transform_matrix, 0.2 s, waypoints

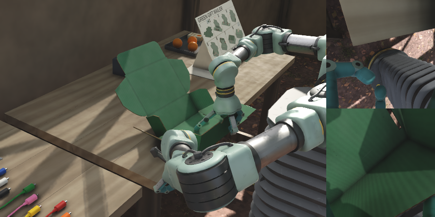R 374 -48 796, -20 -5 -98, -95 -23 21, 87, tips 0 -116 124, 17 10 108, -17 10 108. L 382 271 759, 16 -38 -91, 33 -85 41, 83, tips 0 110 127, 16 -9 108, -16 -10 108. Base. Camera -67 1107 1539, 46 -75 -48, -84 -55 5
right matrix: 0.239 -0.949 -0.205 0.374 -0.971 -0.235 -0.047 -0.048 -0.003 0.210 -0.978 0.796; gripper: 0.087; thumb: 0.000 -0.116 0.124; index: 0.017 0.010 0.108; middle: -0.017 0.010 0.108
left matrix: 0.932 0.326 0.157 0.382 0.362 -0.853 -0.375 0.271 0.011 0.407 -0.913 0.759; gripper: 0.083; thumb: 0.000 0.110 0.127; index: 0.016 -0.009 0.108; middle: -0.016 -0.010 0.108
base: 0.000 0.000 0.000

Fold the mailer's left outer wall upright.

right matrix: 0.245 -0.936 -0.251 0.371 -0.969 -0.238 -0.058 -0.049 -0.005 0.258 -0.966 0.791; gripper: 0.083; thumb: 0.000 -0.110 0.129; index: 0.017 0.009 0.108; middle: -0.016 0.010 0.108
left matrix: 0.980 0.186 0.068 0.400 0.198 -0.924 -0.327 0.267 0.002 0.334 -0.943 0.784; gripper: 0.084; thumb: 0.000 0.112 0.126; index: 0.016 -0.010 0.108; middle: -0.017 -0.009 0.108
